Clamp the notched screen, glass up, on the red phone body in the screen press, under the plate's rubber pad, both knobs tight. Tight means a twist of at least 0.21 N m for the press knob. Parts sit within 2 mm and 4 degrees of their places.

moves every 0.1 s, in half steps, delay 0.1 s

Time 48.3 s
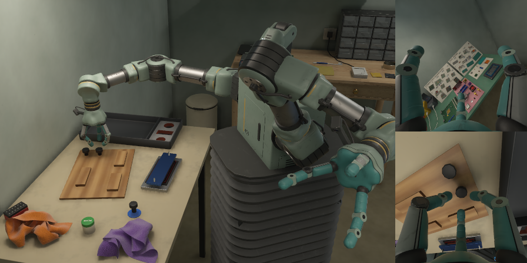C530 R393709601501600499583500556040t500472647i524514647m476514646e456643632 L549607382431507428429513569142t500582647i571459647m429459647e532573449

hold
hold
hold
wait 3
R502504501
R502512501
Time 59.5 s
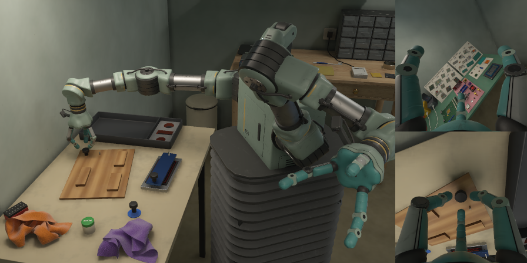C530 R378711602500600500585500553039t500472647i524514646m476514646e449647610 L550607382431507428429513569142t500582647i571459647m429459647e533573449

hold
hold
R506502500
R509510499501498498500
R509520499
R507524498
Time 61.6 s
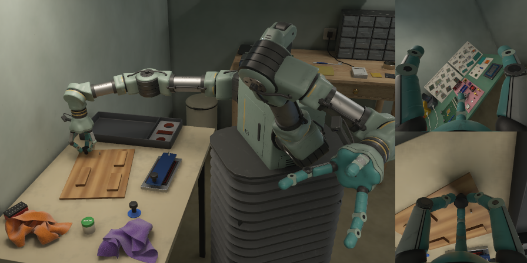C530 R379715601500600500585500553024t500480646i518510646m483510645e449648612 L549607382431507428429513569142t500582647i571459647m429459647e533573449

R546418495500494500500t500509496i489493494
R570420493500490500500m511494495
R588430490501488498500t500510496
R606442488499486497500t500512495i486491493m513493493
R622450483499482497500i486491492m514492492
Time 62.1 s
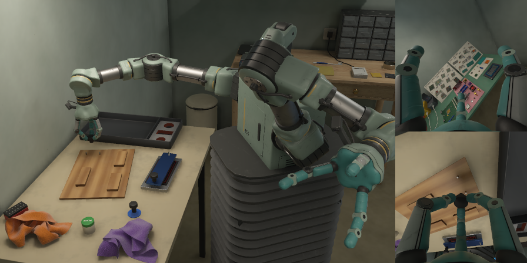C530 R389700600499600501582500557023t500480646i517510646m483510645e454638627 L550607382431507428429513569142t500582647i571459647m429459647e533573449

R636458481499480497500
R645466478499478497500m514492493
R649474480499478497500m513492493
R651484478501478498500
R651492480500478500500
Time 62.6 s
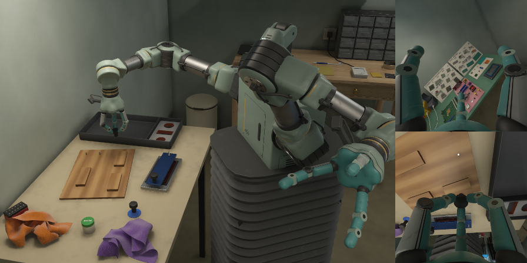C530 R416692596500600500574500568023t500480646i517510646m484510645e466633646 L550607382431507428429513569142t500582647i571459647m429459647e532573449

R651500478501478498500
R649510480499478497500
R647520479499478497500
R637532482499480497500
R618542484499484497500
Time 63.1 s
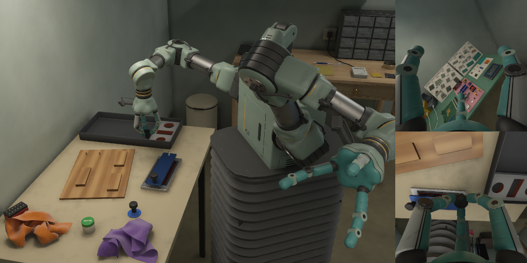C530 R448693592499600501562500579023t500480646i517510646m484509645e475635657 L550607382431507428429513569142t500582647i571459647m429459647e532574449

R589550487499488497500
R556552492499492497500
R529546495
R511532498
R504518499
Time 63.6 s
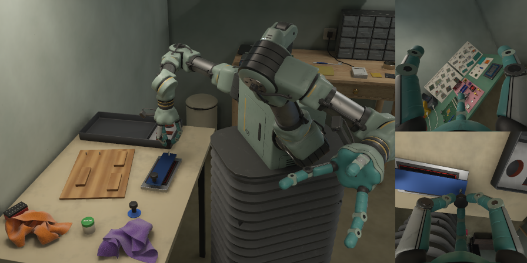C530 R465703590500600500555500584023t500480646i517510646m484509645e476640659 L550607382431507428429513569142t500582647i571459647m429459647e532574449

hold
hold
hold
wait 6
R500498500
Rt500513494m513492494
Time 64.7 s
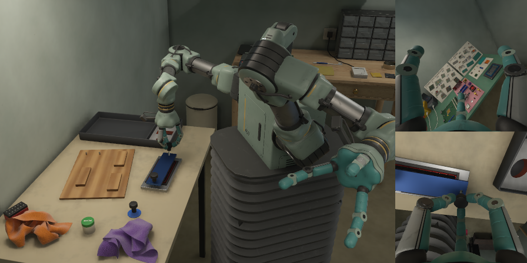C530 R465705590501600500555500584023t500480646i517510646m484509645e476641659 L550607382431507428429513569142t500582647i571459647m429459647e532574449

hold
hold
R503500499501500504500
R503502499501500509500
R504506499
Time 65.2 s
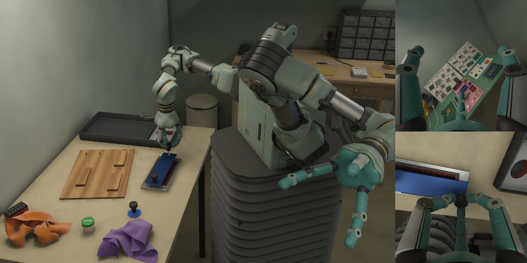C530 R465705589499600500555500584023t500480646i517510646m483510646e476641659 L550607382431507428429513569142t500582647i571459647m429459647e532574449

R503506499
R502506501
R502506501
R502506501
R502506501
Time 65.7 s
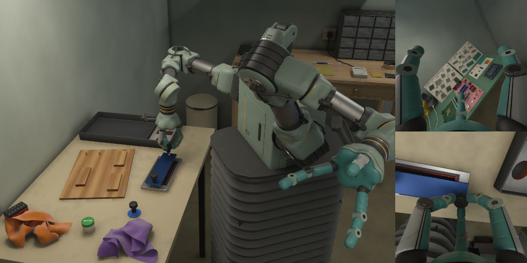C530 R465707589497600500555501584023t500480646i517510646m483510646e475642659 L550607382431507428429513569142t500582647i571459647m429459647e532574449

R502506501
R502508501
R502508501
R502508501
R502506501
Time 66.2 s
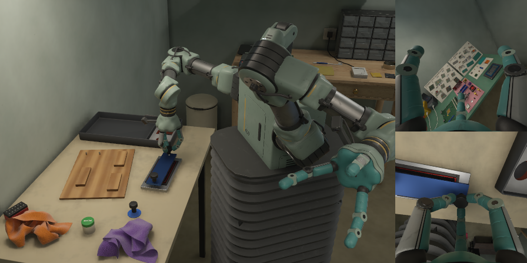C530 R465709589497600500555501584023t500480646i517510646m483510646e475643659 L550607382431507428429513569142t500582647i571459647m429459647e532574449

R502506501
hold
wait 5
L502500501501500498500
L502502501499500496500
L502504501499500491500
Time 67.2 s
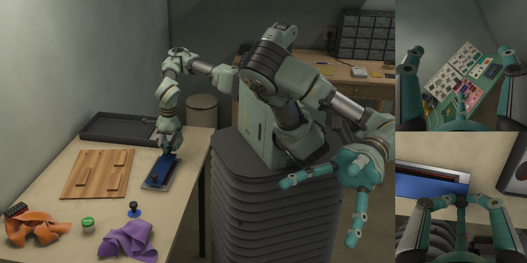C530 R465710589497600500555502584023t500480646i517510646m484510645e475644659 L550607382431507428429513569142t500582647i571459647m429459647e532574449

L503508499500500487500
L503512499500500481500
L504516499500500477500
L504520499500500470500
L506522500501500466500
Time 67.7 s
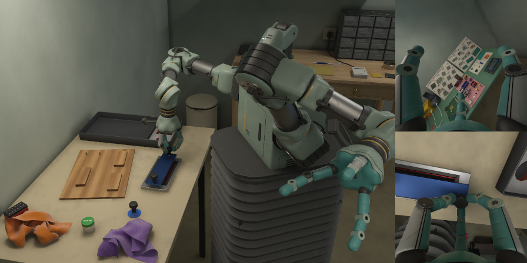C530 R465710589497600500555502584023t500480646i517510646m484510645e475644659 L550609382432514428431520569142t500582647i571459647m429459647e530575448

L507526498500498462500
L509526499502500458500
L513528498501500454500
L517530500501500448500
L521532501503500444500
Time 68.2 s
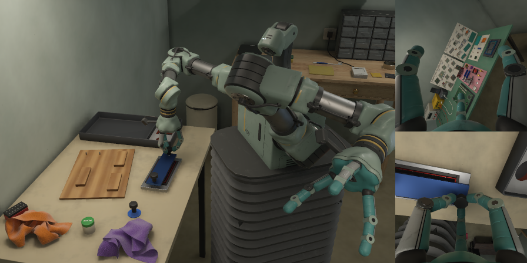C530 R465710589497600500555502584023t500480646i517510646m484510645e475644659 L551615381439533428439538569142t500582647i571459647m429459647e524580447

L525530502502502439500
L528528504503502436500
L534526505505502430500
L537522509507502426500
L543516511508502422500
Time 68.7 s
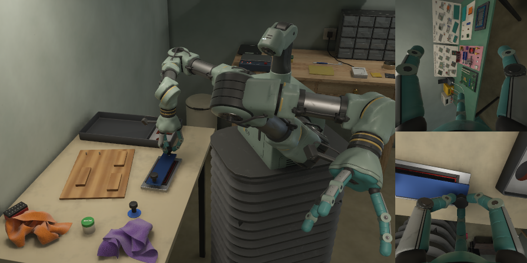C530 R465710589497600500555502584023t500480646i517510646m484510645e475644659 L557623382459558429462560571142t500582647i571459647m429459647e515589444

Rt499512494i487490493m513492493 L546508514509504419500
L549502513512508409500
L546496508513518401500
L540496495516532398500e460568494
L531496479520546401500e470548500
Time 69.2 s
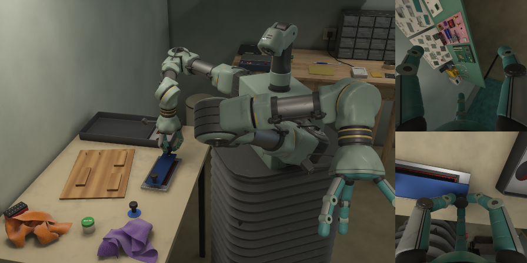C530 R465710589497600500555502584023t500480646i517510646m484510645e475644659 L567626384500576435507564576142t500582647i571459647m429459647e505603442

L523494465523556404500e476532509
L518492455526560407500e480526508
L515490452528560408500e482524511
L519486462528554412500e483518513
L532480481530540419500e484504522
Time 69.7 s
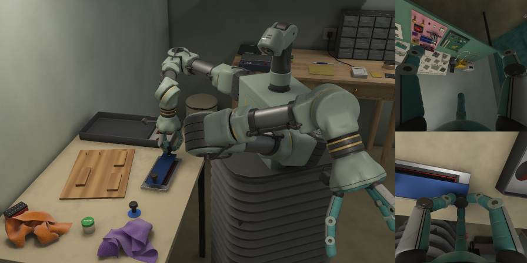C530 R465710589497600500555502584023t500480646i517510646m484510645e475644659 L573625378531575442570523567142t500582647i571459647m429459647e500610443

L549472511530524426500e488488530
L565464533532512433500e491474537
L571456546531508435500e494468542
L570446548531506435500e498464544
L564436541529510434500e497464546
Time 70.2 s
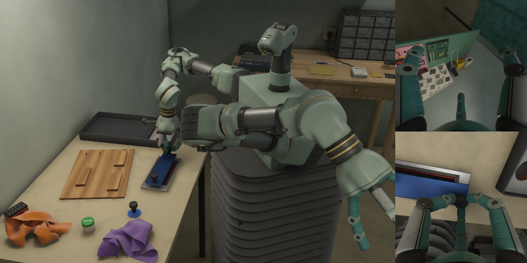C530 R465710589497600500555501584023t500480646i517510646m484510645e475644659 L584619379558564450580466550142t500582647i571459647m429459647e499606449

L554426534530514432500e499464546
L545418522531518430500e500464549
L534410512530522426500e502466549
L521402501528526425500e504466550
L506398489526532424500e505466553
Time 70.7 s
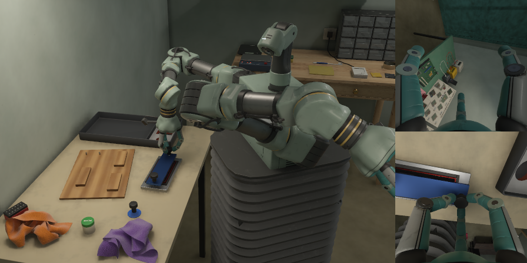C530 R465710589497600500555501584023t500480646i517510646m484510645e475644659 L596603386580539454555422529142t500582647i571459647m429459647e499597459

L488396479527536423500e507466553
L470396471525542422500e511466555
L451400464523546421500e513466555
L432404459521550421500e514466558
L411410458519554420500e516468558
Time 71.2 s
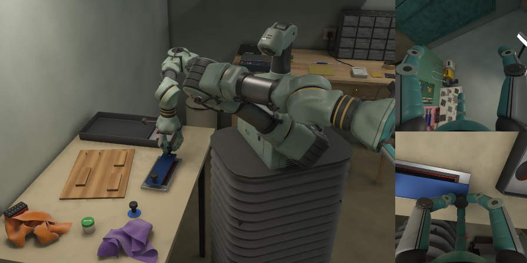C530 R465710589497600500555502584023t500480646i517510646m484510645e475644659 L592581381577504436507400502142t500582647i571459647m429459647e502589470

L391422460519558420500e518468559
L378434468519560420500e520470558
L385446477521556416500e520474545
L420456487519544414500e511488512
L463468491521532416500e495508471
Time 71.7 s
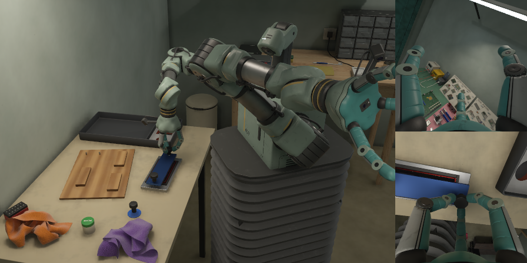C530 R465710589497600500555502584023t500480646i517510646m484509645e475644659 L569564373539480410449414497142t500582647i571459647m429459647e506582482

L494482494522520423500e483528439
L506502496531514430500e476540422
L511524504541508438500e475548419
L518546517551502444500e477552420
L528566535561496451500e478556423
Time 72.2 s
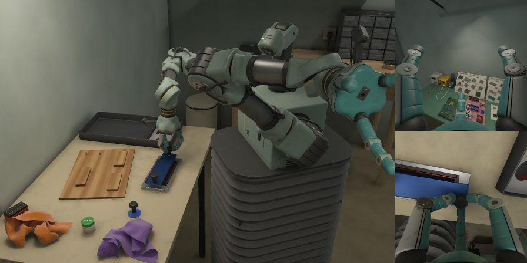C530 R465710589497600500555501584023t500480646i517510646m484509645e475644659 L563561371513485402411455495142t500582647i571459647m429459647e504586472

L539578554567488460500e482558424
L547586573572478468500e483560426
L551588596574466475500e486562430
L553588622575456484500e489562433
L549582646573446491500e493564434
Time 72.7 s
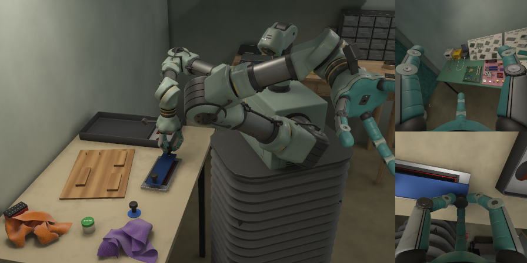C530 R465710589497600500555502584023t500480646i517510646m484509645e475644659 L571579383524528407404491473142t500582647i571459647m429459647e500598456

L537576669569436496500e497566435
L518566686564426503500e498568438
L493560699557418507500e502572439
L463550703545412509500e505572443
L436532685531416502500e506574447
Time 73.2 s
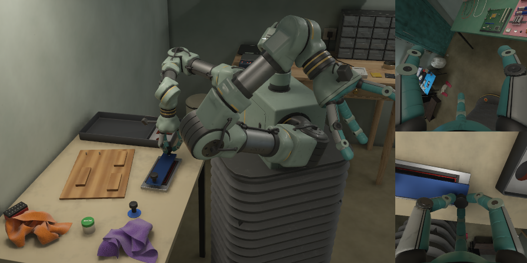C530 R465710589497600500555502584023t500480646i517510646m484509645e475644659 L578596420559564450427516434142t500582647i571459647m429459647e500611442

L424498647517438489500e504556463
L423464611512470472500e500536481
L429444590514494465500e499512496
L431440582519504462500e497502503
L432446580521506463500e498494506
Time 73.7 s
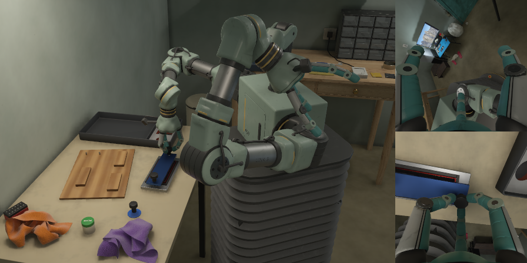C530 R465710589497600500555501584023t500480646i517510646m484510645e475644659 L564595452578561486459532414142t500582647i571459647m429459647e501622435

L428456579523504464500e495498507
L426466578523500465500e495498507
L423478577522496467500e496500505
L421488574521492471500e496500505
L423496571520490473500e497502503
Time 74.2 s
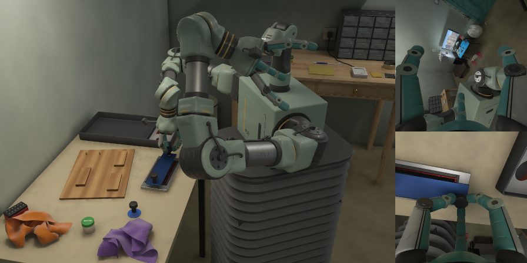C530 R465710589497600500555502584023t500480646i517510646m484509645e475644659 L548586470591540492469554422142t500582647i571459647m429459647e500621436

L423504564521488477500e496502505
L424512560520486479500e497502503
L426520555519484483500e497504501
L427526551516484484500e497504501
L429532545515484486500e497504501
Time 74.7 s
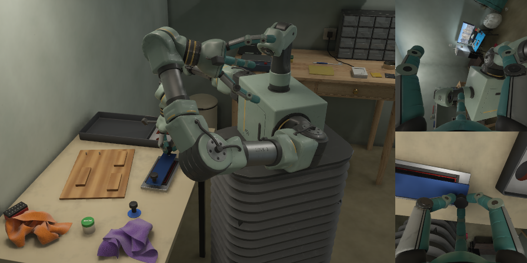C530 R465710589497600500555502584023t500480646i517510646m484509645e475644659 L531587484597524505487569429142t500582647i571459647m429459647e500620437

L433536540515484488500e497506501
L437538535514482490500e498506499
L441542530511482493500e498506499
L445542525510482495500e498506499
Rt499513495 L449544520508484496500e497506501
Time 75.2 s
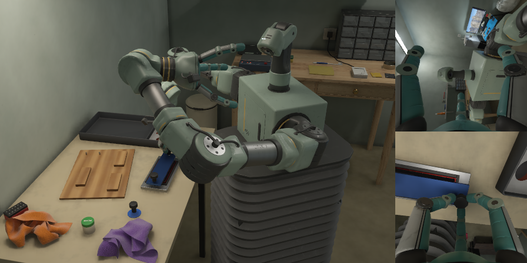C530 R465710589497600500555502584023t500480646i517510646m484509645e475644659 L516595493597513519502577436142t500582647i571459647m429459647e500621437

Rt499513495 L452544517508484496500e497506501
Rt499512495 L455542514507486498500e497506501
Rt499512495 L459542509506486500500e498506499
Rt499513494 L464540507506486500500e498504499
Rt499513494 L466538505504488499500e497506501
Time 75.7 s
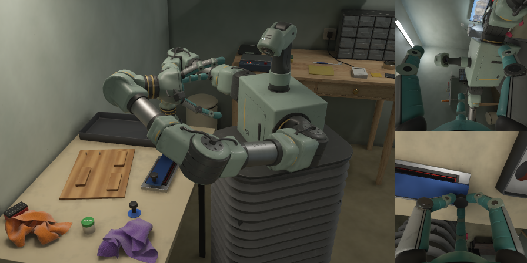C530 R465710589497600500555502584023t500480646i517510646m484509645e475644659 L504604497595509530511580441142t500582647i571459647m429459647e500621436

Rt499513494 L472536503504488501500e498506499
Rt499512495 L474532502504490501500e497506501
Rt499512495 L478530501504490501500e498506499
Rt499513495 L483528500502492501500e497504501
Rt499513495 L485524499501492503500e498506499
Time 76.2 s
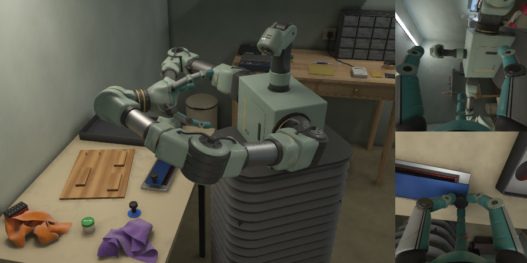C530 R465710589497600500555502584023t500480646i517510646m484509645e475644659 L497612497592508538516582445142t500582647i571459647m429459647e500622436

Rt499513494 L488520498e497506501
Rt499513494 L492516499501496503500
Rt499513494 L494512500500496500500
Rt499512494 L498508499
Rt499512494 L500506500500498500500
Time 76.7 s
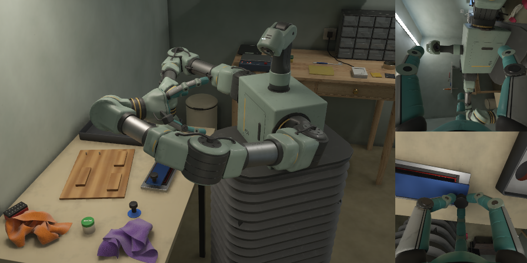C530 R465710589497600500555502584023t500480646i517510646m484510645e476644659 L494617497590509542517583446142t500582647i571459647m429459647e500622436

Rt499513494
Rt499513494 L504500501
Rt499513495
Rt499513495
Rt499513495
Rt499513494
Rt499513494
Rt499513494
Rt499513494 L508498501
Rt499513494 L510498501
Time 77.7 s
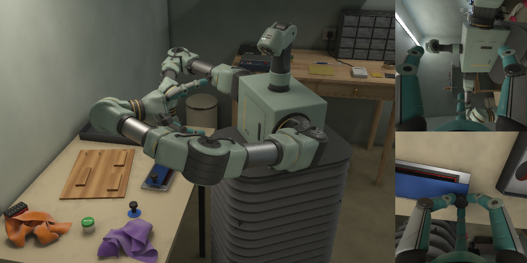C530 R465710589497600500555502584023t500480646i517510646m484510645e476644659 L493617497590509543517583447142t500582647i571459647m429459647e500622436

Rt499513494m513493494
Rt499513494
Rt499513494m513492494 L504498501
Rt499513494
Rt499513494
Rt499513494
Rt499513494 L506498502501500498500
Rt499513494 L505494504499500496500
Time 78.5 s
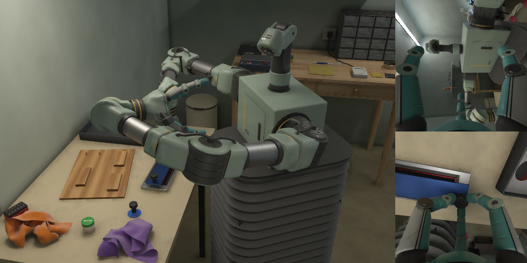C530 R465710589497600500555502584023t500480646i517510646m484510645e475644659 L494617497590509543517583447142t500582647i571459647m429459647e500622435

Rt499513494 L504492506499500491500
Rt499513494 L506486508497500484500
Rt499513494 L505484510496500480500
Rt499513494 L504478514496500475500
Rt499513494 L500476517496500469500
